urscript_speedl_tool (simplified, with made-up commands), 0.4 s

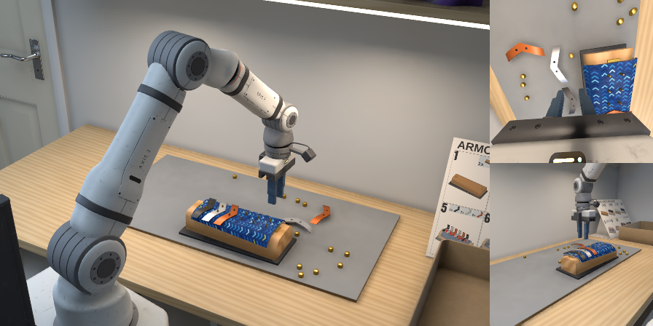R 89 793 1303, -1 100 0, -50 -1 -86, 29. Camera 896, 1 47 88, 100 -1 0

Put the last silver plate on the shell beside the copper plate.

speedl(in_tool([0.068, -0.065, 0.102, 0.00, 0.00, -0.96]), a=5)
rq_move(188)
